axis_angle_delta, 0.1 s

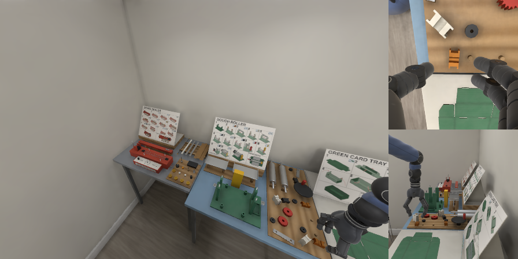R 577 -425 87, 0 0 -100, 100 -4 0, 61, tips 0 -42 176, 15 41 178, -15 41 178. Base. Camera 137 28 824, 75 35 -56, 42 -91 -1

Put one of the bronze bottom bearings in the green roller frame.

position: 0.0 -0.1 -0.4; rotation: -0.19 -0.89 0.42 0.3; gripper: 6.1; thumb: 0.0 0.0 0.0; index: 0.0 0.0 0.0; middle: 0.0 0.0 0.0
base: 0.0 0.0 0.0
